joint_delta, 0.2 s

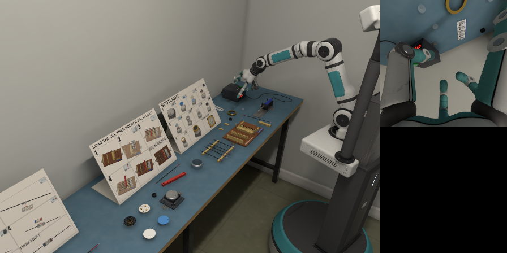R joints -5 25 96 1 23 -18, 756 64 181, 59 6 -81, 74 35 57, 56, tips 0 -41 142, 113 -37 129, 20 27 135, -20 27 134, -111 -36 131. Torso joints 587. Base. Camera -590 1540 1105, 66 -52 -53, -61 -79 1

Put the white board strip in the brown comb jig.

R487487523507494351492t500509494i500500500m499498499r501499498l498499499
